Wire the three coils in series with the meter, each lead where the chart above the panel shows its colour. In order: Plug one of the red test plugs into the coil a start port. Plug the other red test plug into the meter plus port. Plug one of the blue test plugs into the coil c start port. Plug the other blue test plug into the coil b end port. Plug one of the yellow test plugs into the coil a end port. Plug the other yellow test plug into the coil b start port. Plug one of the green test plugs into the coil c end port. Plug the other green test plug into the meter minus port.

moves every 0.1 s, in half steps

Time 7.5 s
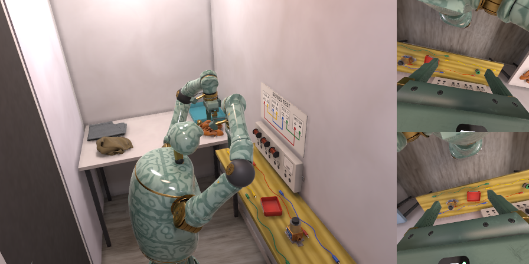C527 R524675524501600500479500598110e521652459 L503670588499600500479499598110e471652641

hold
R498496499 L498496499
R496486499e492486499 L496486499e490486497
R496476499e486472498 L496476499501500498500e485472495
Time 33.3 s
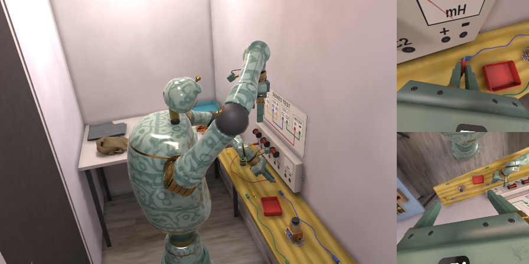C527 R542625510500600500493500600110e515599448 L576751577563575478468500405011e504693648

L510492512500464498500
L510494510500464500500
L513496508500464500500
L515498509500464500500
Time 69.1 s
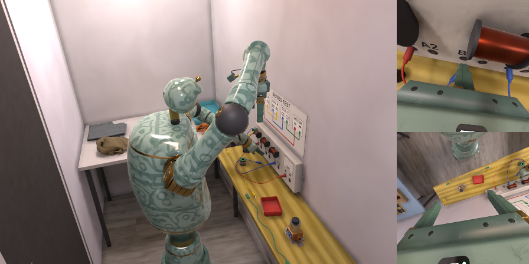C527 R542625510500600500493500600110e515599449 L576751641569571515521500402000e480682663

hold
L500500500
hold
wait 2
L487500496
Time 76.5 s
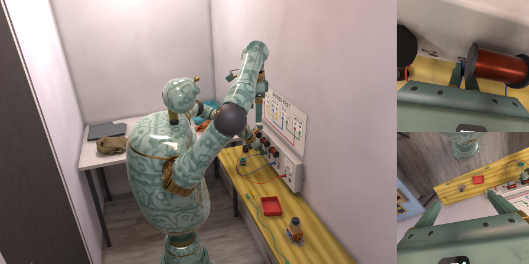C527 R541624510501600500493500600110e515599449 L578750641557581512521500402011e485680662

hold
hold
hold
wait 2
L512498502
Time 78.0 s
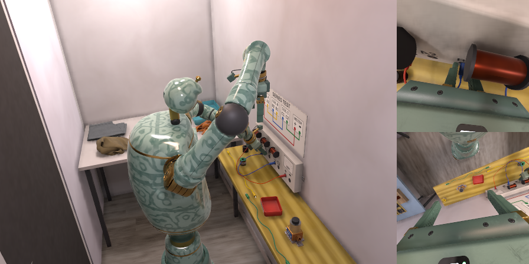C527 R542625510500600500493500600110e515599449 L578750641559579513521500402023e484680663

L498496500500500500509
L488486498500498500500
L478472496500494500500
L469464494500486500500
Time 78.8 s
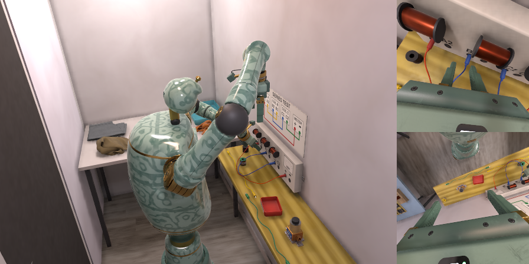C527 R542625510500600500493500600110e515599449 L567741642556579527543501410032e478676665

L454500530502464500500
L454506539502464500500
L456512543502462498500
L455514545502462498500
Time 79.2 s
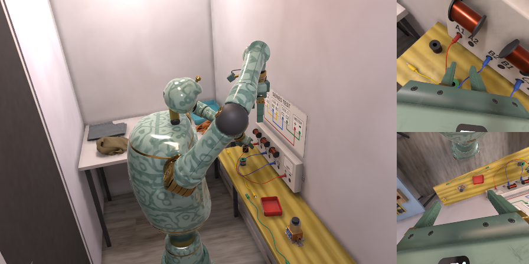C527 R542625510500600500493500600110e515599449 L557742650546578542566501425032e475675666

L455514545502464498500
L453516544502464498500
L453516544502464498500
L453514546502464500500
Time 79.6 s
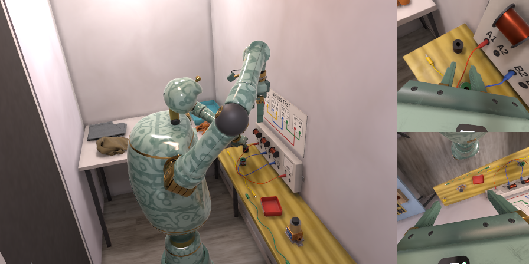C527 R542625510500600500493500600110e515599449 L547746660534577555584501446032e473674666

L453514546502464500500
L453516544502464498500
L454516542502462498500
L456516539502462498500
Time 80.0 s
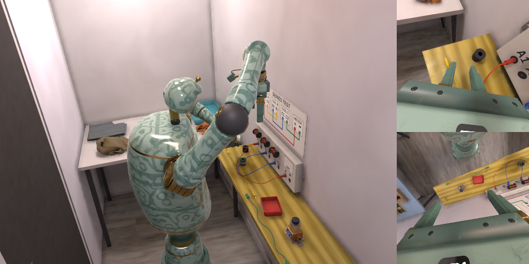C527 R542625510500600500493500600110e515599449 L537749670518576563596501472032e471673666

L461520536502464498500
L466526530502466500500
L471530523502468500500
L483528513502474498500
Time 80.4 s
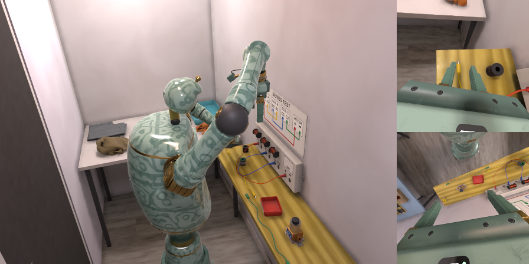C527 R542625510500600500493500600110e515599449 L529755677501575566600501498032e473676666

L491522506502482498500
L496512501500492500500
hold
L500500500500500500500
hold
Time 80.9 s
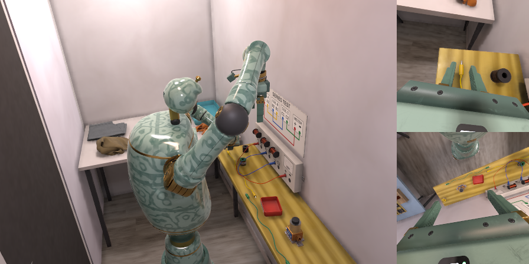C527 R542625510500600500493500600110e515599449 L528758678496574567600500507032e474678665

hold
hold
hold
L500514500500500500495
L502528502
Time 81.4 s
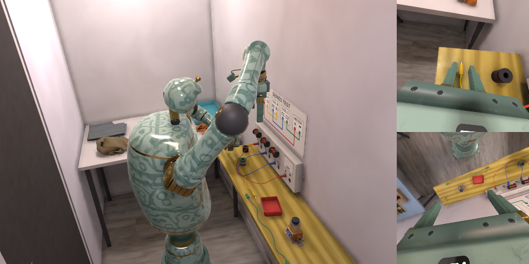C527 R542625510500600500493500600110e515599449 L528761678496574567600500507027e475679665

L502530502
L500524500
L500518500
L498516500
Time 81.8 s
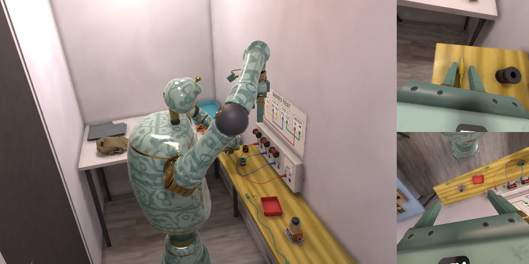C527 R542625510500600500493500600110e515599449 L529766678495574567600500507027e476682664

hold
L500502500
L500500500500498500500
L500500500500498500473
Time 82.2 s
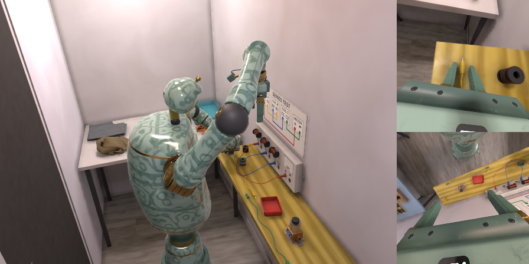C527 R542625510500600500493500600110e515599449 L529767678495574567600500507027e477683663

hold
hold
hold
L500490500500502500500
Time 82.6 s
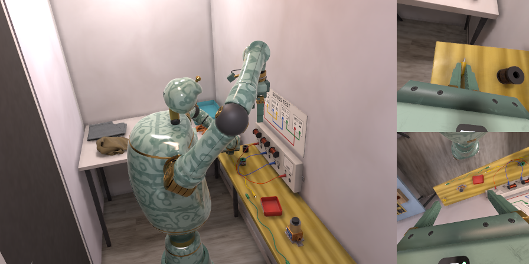C527 R542625510500600500493500600110e515599449 L529767678495574567600500507010e477683663

L500472500500506500500
L500460498500514500500
L503456496500522500500
L507458495500530500500
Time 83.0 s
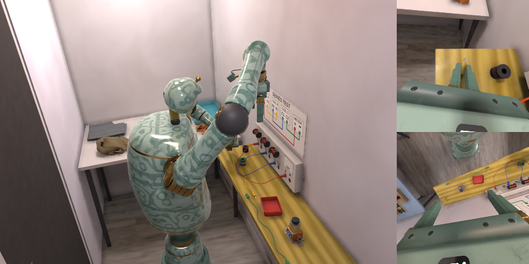C527 R542625510500600500493500600110e515599449 L529758678504574567600500494010e473678665

L512464490500534500500
L519470485500536500500
L526474482500536500500
L531478477500534500500
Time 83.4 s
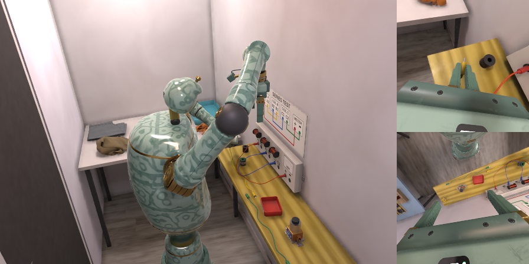C527 R542625510500600500493500600110e515599449 L534752674522574563595500467010e468672667

L535482474500534500500
L538486470500536500500
L538486470500536500500
L538486470500536500500
